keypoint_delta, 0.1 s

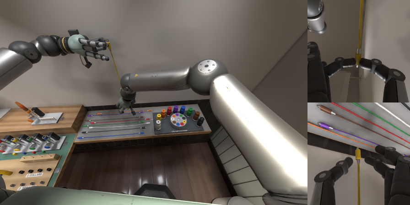R -181 532 472, -26 88 39, -81 1 -58, 24, tips 0 -21 145, 23 41 147, 0 20 146, -23 41 147. L -188 149 478, 100 0 10, -10 0 100, 5, tips 0 10 130, 23 -86 142, 0 -13 131, -23 -78 145. Base. Camera 1513, 0 72 69, 100 0 0

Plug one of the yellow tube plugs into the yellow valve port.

R499501501496500498503500503t500500500i500500500m500500500r500500500 L500500500501500495500500505t500490493i500499499m500514492r500500500 B500500500
